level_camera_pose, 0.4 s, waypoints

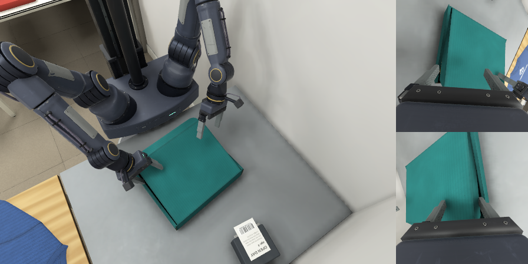R -169 862 335, 47 88 8, -76 45 -46, 79. L 45 805 491, -16 88 -44, -58 -44 -68, 110. Base. Camera 985, 0 86 51, 100 0 0
R458716334547588508424545454079 L511701373484588456442456432110 B500500500

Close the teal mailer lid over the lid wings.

R458716334547588508423545454079 L509700364482592465445461427110
